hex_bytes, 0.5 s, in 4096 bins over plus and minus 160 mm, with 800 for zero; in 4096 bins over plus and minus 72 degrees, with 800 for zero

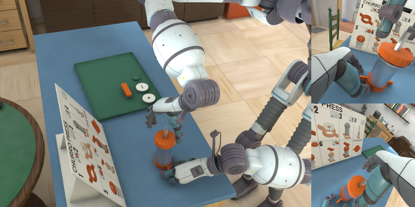R 55 882 838, 2 100 0, -75 1 66, 100, tips 21 -3 153, 34 118 155, 9 118 154. L 84 1045 793, -46 70 55, 77 0 64, 26, tips 22 -26 153, 22 -91 155, 9 -54 92. Base. Camera 1065, 2 67 74, 100 -3 0

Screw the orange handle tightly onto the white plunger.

6C6A6962B7F87FC68D72D8028DB80080072A800800726800AC285650E83395D7D8C72800800800800800800800800800800800800
